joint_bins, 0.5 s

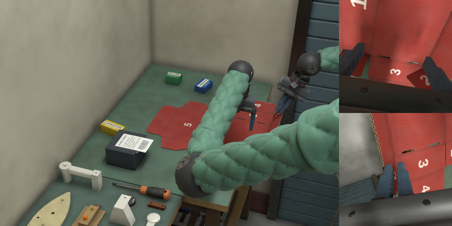R joints -24 71 -5 120 61 -49 -77, 527 -484 877, 33 25 -91, 89 24 39, 8. L joints 48 0 -76 88 47 -98 3, 611 -280 893, 0 0 -100, -97 -24 0, 100. Torso joints 855. Camera -7 1067 1902, 47 -69 -55, -83 -56 0

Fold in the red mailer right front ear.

74 138 161 116 157 184 93 0 120 118 119 111 119 140 128 233 128
